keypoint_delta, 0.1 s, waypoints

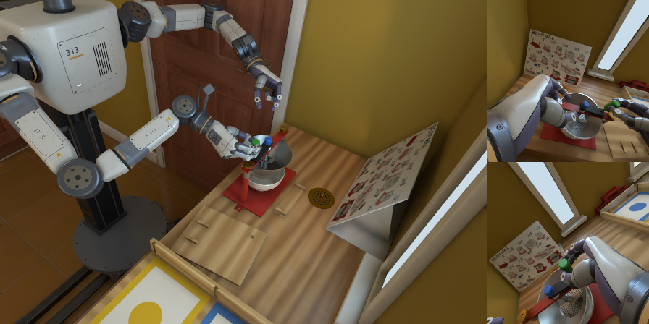R 77 604 711, 87 39 29, 27 10 -96, 20, tips 15 31 124, 24 66 125, 6 66 125, -10 43 56, -22 42 50. L 118 571 867, -12 65 -75, -99 0 16, 17, tips 15 -25 124, 16 -69 126, 6 -43 74, -10 -41 66, -21 -39 60. Base. Camera 1686, 5 69 72, 100 -8 0

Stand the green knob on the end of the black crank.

R504501503500512484492508512t501513496i499494498m499494498r500500500l500500500 L500501499501500501501500501t500501500i500500500m500500500r500500500l500500500 B500500500
